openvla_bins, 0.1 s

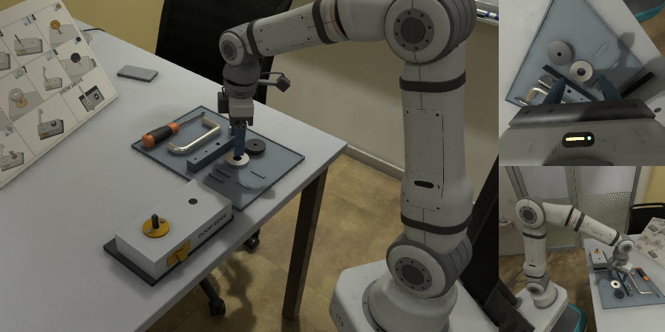R -26 -58 1065, -6 78 62, 11 63 -77, 66. Base. Camera 691, 5 -78 -62

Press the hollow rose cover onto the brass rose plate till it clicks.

128 134 133 128 130 130 152 128 128 128
